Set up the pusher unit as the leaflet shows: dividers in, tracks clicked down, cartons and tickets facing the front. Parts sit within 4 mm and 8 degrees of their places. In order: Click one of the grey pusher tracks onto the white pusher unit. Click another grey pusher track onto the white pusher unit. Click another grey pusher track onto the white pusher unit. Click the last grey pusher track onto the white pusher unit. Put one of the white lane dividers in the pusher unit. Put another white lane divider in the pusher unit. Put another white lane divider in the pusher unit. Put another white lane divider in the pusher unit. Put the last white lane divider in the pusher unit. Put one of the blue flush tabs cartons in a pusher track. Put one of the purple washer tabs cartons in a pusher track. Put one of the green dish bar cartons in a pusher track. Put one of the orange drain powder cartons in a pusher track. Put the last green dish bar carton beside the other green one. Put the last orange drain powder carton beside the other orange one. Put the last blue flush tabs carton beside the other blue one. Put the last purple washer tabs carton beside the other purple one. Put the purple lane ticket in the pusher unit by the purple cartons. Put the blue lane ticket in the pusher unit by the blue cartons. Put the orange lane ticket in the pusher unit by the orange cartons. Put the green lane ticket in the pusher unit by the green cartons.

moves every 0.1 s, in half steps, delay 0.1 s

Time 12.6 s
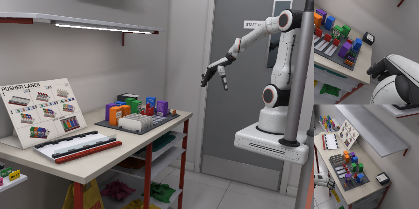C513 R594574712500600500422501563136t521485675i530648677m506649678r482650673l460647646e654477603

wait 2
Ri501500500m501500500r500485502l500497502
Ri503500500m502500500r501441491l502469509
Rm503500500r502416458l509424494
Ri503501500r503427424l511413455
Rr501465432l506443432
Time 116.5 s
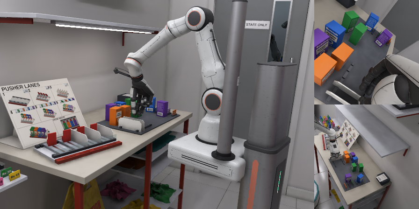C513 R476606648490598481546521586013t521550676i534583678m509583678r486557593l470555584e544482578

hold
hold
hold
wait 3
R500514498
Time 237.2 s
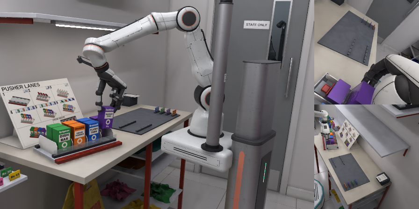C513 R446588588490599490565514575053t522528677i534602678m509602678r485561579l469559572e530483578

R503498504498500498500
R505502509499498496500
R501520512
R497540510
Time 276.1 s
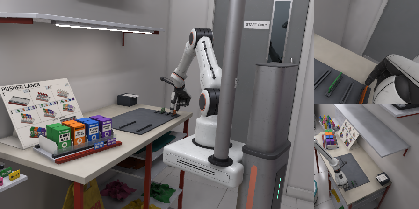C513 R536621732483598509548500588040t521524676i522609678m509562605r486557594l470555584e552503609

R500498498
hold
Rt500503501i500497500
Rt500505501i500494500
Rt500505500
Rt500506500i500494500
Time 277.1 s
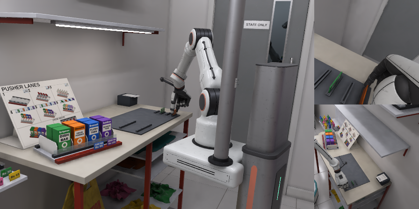C513 R536622732483598509548500588032t521529677i522602679m509562605r486557594l470555584e552503610

R500496496t502516497i502485497m500499495l501501496
R500486496m500500495r500500496
R500470498t501516497i501485497m500500495r500500496l501501496
R500454498m500500496r500500496
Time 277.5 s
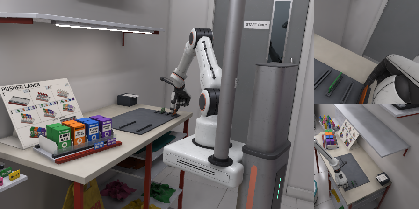C513 R536620732483598509548500588029t521531676i522601678m509561600r486557589l470556581e552502609

R499446496m500500496r500501496l501501497
R488450480t501515497m500500496r500501496l500501497
R477460459
R459466426m500500496r500501496l500501497
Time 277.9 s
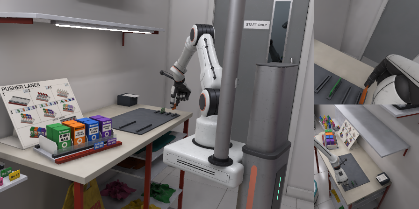C513 R534610729483598509548500588029t521531676i521601678m509562594r486558584l470558576e552498605

R442466402500500498500
R430466384500502498500m500501497r499501497l500501497
R430470380500502498500
R430474380500502500500m500502498r499502498
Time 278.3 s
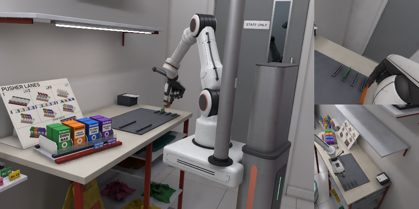C513 R522603708484598511549498587029t521531676i521601678m509562591r486559581l469559573e550488590

R430476380498502500500
R427478378498502500500
R428478380498502500500
R430480380498502500500
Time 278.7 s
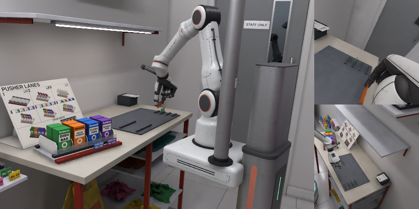C513 R507598683485598513551496586030t521531676i521601678m509564589r485560580l469559572e550481572

R430480382498502500500
R428480382498502500500
R427480378498502500500
R428482380498502500500
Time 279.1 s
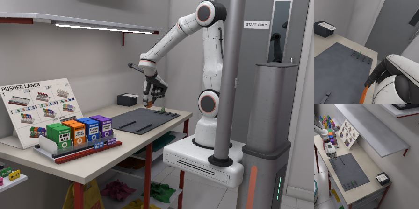C513 R490592654486598516553493584030t521531676i521601678m509564589r485560580l469559572e553478557

R429482378496502498500
R428482382496502498500
R426480380498502500500
R428484380498504500500
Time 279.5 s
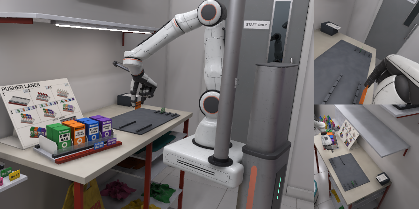C513 R477589632488598518555491583030t521531676i521601678m509564589r485560580l469559572e552478554

R428486380498504500500
R428490380498502498500
R426492380498502498500
R426498380498504498500
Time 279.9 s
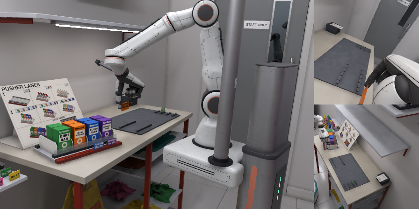C513 R463586606490597520557489581030t521531676i521601678m509564589r485560580l469559572e546479551

R428504380498504500500
R428512382500504500500
R428518382500504498500
R428532382500506498500
